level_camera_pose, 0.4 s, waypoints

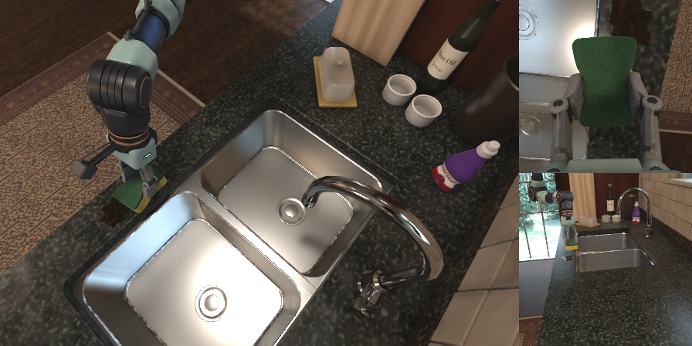R -245 554 237, -19 95 -27, -84 -1 55, 46. Base. Camera 836, 2 90 43, 100 -2 0
R439638309481595473416499555046 B500500500

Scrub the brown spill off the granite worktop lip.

R430646310477594474425500566045
